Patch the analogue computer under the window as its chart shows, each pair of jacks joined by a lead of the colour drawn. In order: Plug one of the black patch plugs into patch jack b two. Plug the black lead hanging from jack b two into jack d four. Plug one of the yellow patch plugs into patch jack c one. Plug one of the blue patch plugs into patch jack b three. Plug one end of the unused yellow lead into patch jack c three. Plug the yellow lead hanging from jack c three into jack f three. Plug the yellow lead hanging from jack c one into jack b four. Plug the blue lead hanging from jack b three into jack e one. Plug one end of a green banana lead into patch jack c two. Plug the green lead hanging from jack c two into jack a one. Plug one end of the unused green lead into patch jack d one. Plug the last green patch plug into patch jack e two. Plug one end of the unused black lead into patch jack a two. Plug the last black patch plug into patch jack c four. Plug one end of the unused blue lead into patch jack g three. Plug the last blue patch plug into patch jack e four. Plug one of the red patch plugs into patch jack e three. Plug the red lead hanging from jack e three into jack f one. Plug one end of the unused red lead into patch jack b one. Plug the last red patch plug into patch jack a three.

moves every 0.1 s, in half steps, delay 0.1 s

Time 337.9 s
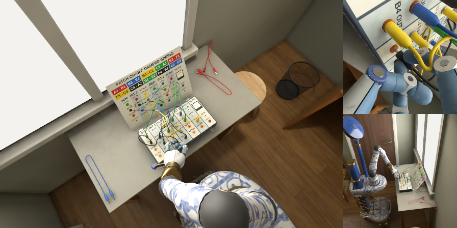C568 R510729304513567573512426566019t500528602i510508646m490506646e529612243

R500498500
hold
R500500500
R500502500
R500504500
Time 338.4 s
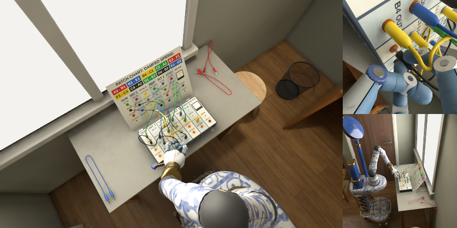C568 R510729305513567573512425566018t500528602i510508646m491506646e529612243

R500508500
R499510498
R497510499
R498508501
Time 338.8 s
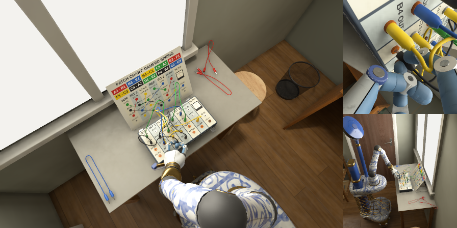C568 R510730304513566574512425565019t500528602i510509646m491507646e528613243

hold
hold
Ri501501499m499502499
Ri507504500m489506499
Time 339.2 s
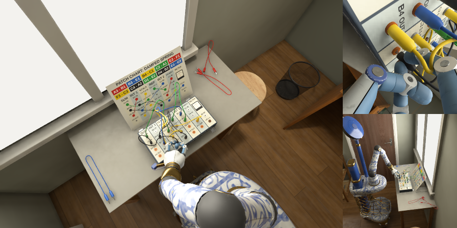C568 R510730304513566574512425565019t500528602i509509646m490507646e528613243

Ri509505499m489506498
Ri509503500m487507499
Ri502498501m498500501
Ri498495501m504497502
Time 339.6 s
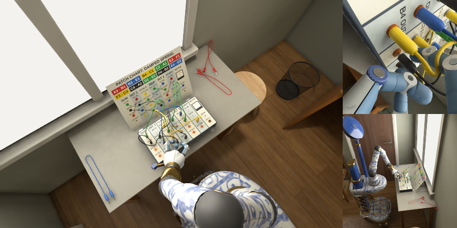C568 R510731305513567574512425565034t500528602i517515645m480513644e527613243

Rm507495502
Ri498496500
hold
hold
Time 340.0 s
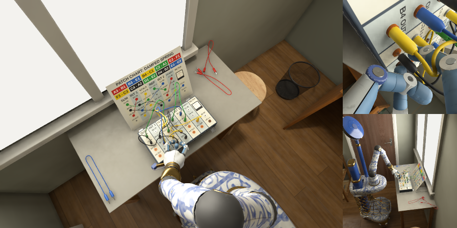C568 R510731305513566574512425565028t500528602i515511647m484510647e527613243

R501488502m501499500
R502476504
R504472505
R502474505
